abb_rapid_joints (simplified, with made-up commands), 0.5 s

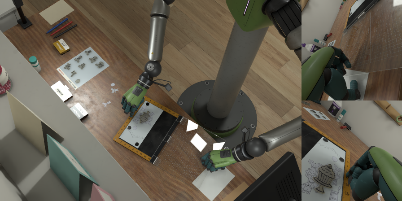R joints 57 -1 -98 55 -9 -26 87, 627 176 20, 35 24 -90, 74 52 43, 0, tips 21 44 80, 17 48 125, 6 44 74, -10 40 66, -22 38 59. L joints -36 53 13 98 -101 21 130, 390 503 5, 29 16 -94, -88 42 -20, 18, tips 15 -23 108, 17 -68 108, 6 -43 74, -10 -40 66, -21 -39 60. Camera 822 882 1479, -18 -45 -88, -94 33 2
T_ROB_R: MoveAbsJ [57.3,-1.0,-98.2,55.3,-9.4,-26.3,87.4], v10, fine, tool0;
T_ROB_R: g_MoveTo 0.0;
T_ROB_R: Set_thumb [21.2,44.0,80.3];
T_ROB_R: Set_index [17.2,47.7,124.5];
T_ROB_R: Set_middle [6.2,44.0,74.1];
T_ROB_R: Set_ring [-10.0,40.0,66.2];
T_ROB_R: Set_little [-22.2,38.5,59.4];
T_ROB_L: MoveAbsJ [-35.8,53.0,12.6,97.8,-100.7,20.5,130.0], v10, fine, tool0;
T_ROB_L: g_MoveTo 17.5;
T_ROB_L: Set_thumb [15.4,-23.0,108.2];
T_ROB_L: Set_index [17.1,-67.7,107.8];
T_ROB_L: Set_middle [6.1,-43.3,74.2];
T_ROB_L: Set_ring [-9.7,-40.4,66.2];
T_ROB_L: Set_little [-21.5,-39.1,60.0];

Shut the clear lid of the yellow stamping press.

T_ROB_R: MoveAbsJ [56.3,-2.5,-98.5,51.8,-9.8,-24.7,87.7], v30, fine, tool0;
T_ROB_R: Set_thumb [21.5,44.7,79.7];
T_ROB_R: Set_index [16.4,49.9,125.2];
T_ROB_R: Set_middle [6.2,43.9,74.0];
T_ROB_R: Set_ring [-9.5,39.8,66.7];
T_ROB_R: Set_little [-22.2,38.5,59.3];
T_ROB_L: MoveAbsJ [-36.6,50.4,19.9,108.2,-124.5,31.6,146.9], v100, fine, tool0;
T_ROB_L: g_MoveTo 2.9;
T_ROB_L: Set_thumb [19.3,-28.7,104.6];
T_ROB_L: Set_index [16.6,-67.7,107.8];
T_ROB_L: Set_middle [6.1,-43.4,74.3];
T_ROB_L: Set_ring [-9.7,-40.5,66.3];
T_ROB_L: Set_little [-21.3,-39.1,60.1];
